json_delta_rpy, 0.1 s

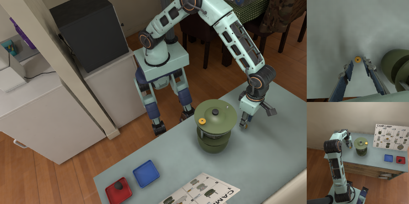R 544 218 914, 1 0 -100, 38 -93 1, 37. Base. Camera 878 -192 1706, -63 7 -77, 34 92 -20

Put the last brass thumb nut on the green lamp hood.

{}
